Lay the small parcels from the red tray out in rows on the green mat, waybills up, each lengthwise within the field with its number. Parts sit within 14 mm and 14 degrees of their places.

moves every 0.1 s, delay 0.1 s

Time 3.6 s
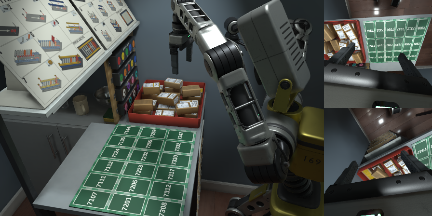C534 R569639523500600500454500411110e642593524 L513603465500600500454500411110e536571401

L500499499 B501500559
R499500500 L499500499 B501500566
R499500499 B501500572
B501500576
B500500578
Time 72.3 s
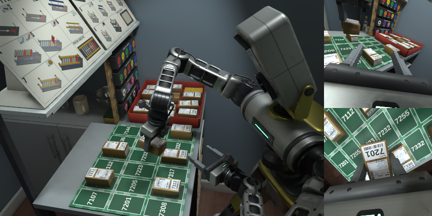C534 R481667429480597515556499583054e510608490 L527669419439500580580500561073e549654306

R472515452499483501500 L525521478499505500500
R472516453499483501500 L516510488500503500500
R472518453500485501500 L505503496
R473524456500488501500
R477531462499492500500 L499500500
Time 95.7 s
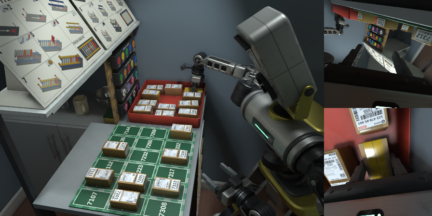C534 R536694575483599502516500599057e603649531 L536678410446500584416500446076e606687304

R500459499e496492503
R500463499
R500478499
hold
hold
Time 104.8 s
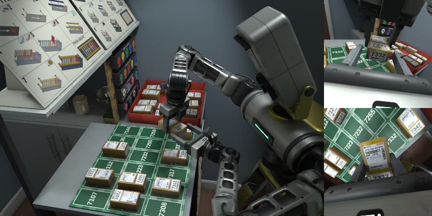C534 R501658448488598513572500570057e520611511 L511655437432500573573500568076e532646328

R500522522500485500500 L531515468500504500500
R506525519500482500500 L528525470500505500500
R510526516500481500500 L524533473500507500500
R511527513501481500500 L524536473500507500500e539518464
R510527511501482500500 L526535473500507500500e541514467
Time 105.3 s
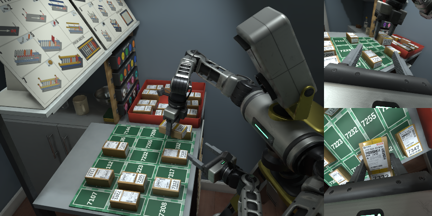C534 R503671459485598508548500588057e530622523 L525667421439500579579500561076e545652309

R509530510500482500500 L527528475500507500500
R508533509500483500500 L525521478500505500500
R505537507500488500500 L515511487500503500500
R503538504 L505503496
R501528502500499500500
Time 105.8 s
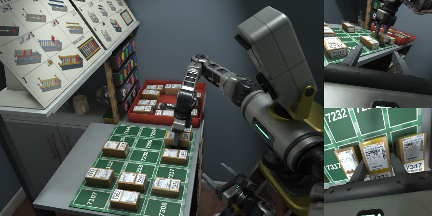C534 R507689463483598504522499598057e539630529 L537678410446500584584500554076e564657295

R500514500
R500504500
hold
R500502500500500500500
hold
R500502500500500500510
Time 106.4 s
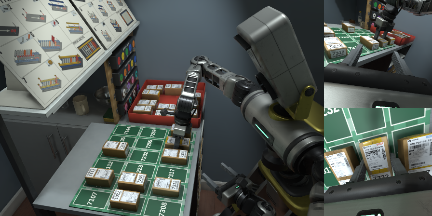C534 R507694464483598504521500598057e539632529 L537678410446500584584500554076e564657295

R500502499500500500507
hold
R500499500
R500496500
R500484500
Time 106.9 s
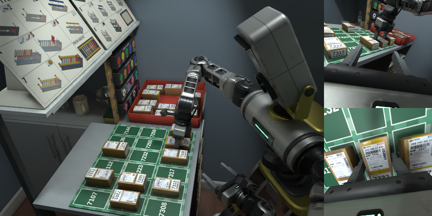C534 R508695463483598504521500598064e539632529 L536678410446500584584500554076e564657295

R500472501
R500470505
R500476511500500500505
R501482526
R502487540500501500500
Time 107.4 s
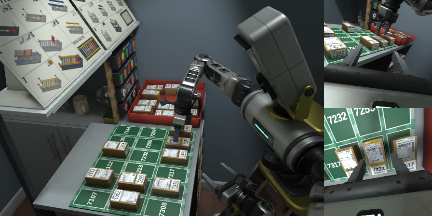C534 R508682467483598504521500598069e542630531 L536678410446500584584500554076e564657295

R505490547
R508493549e555520511
R512494548e553523506
R516494547500501500500e550523500
R521494546e550519496
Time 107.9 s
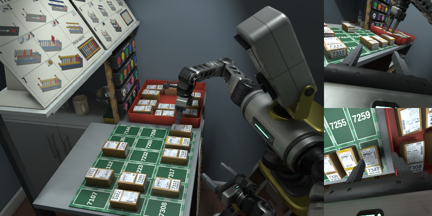C534 R512677492483598503522501598069e570639538 L536678410446500584584500554076e564657295

R524494543e550510493
R523495537e545498492
R519496529e537490492
R511498517e522492495
hold
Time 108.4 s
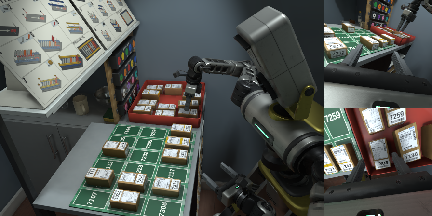C534 R524674512483598504523501597069e596643535 L536678410446500584584500554076e564657295

hold
hold
R499514501501500500497
R499528501
R499534501
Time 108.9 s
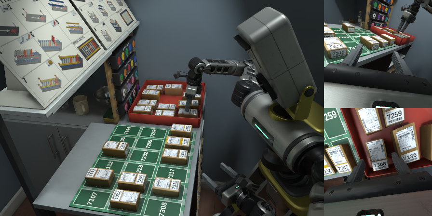C534 R524679513483598504523500597066e598642534 L536678410446500584584500554076e564657295

R498532501e505502498
R499522501
R499510501
hold
hold
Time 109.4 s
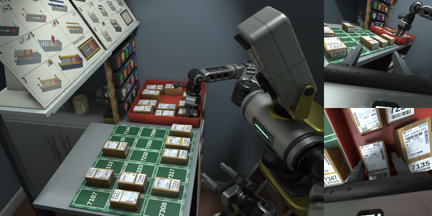C534 R523690513483598504523500597066e601642533 L536678410446500584584500554076e564657295

R500500500500500500482
hold
R500500500
hold
R500497500
R500483500500500500494
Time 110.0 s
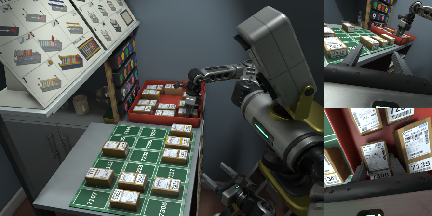C534 R523690513483598504523500597053e601642533 L536678410446500584584500554076e564657295

R500467499
R500460499e489501503
R500463499e490497504
R500478499
R500493499
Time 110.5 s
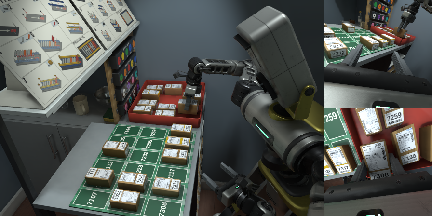C534 R523675513483598504523500597052e597641534 L536678410446500584584500554076e564657295

hold
R500500501
R499500498
R493500483
R487500466
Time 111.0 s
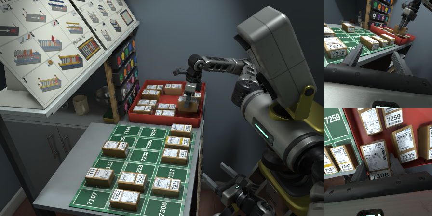C534 R523673512483598505523500597052e596640535 L536678410446500584584500554076e564657295

R483501454
R482501448
R481501446
R481500446
R482500446
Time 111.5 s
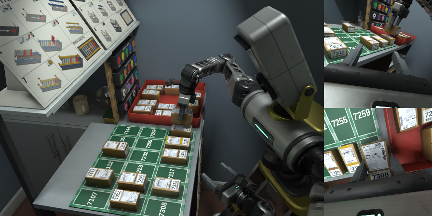C534 R513673486483598505523499597052e570634538 L536678410446500584584500554076e564657295

R483500446499499500500
R484501446e435490471
R485501445
R485500445
R486500445
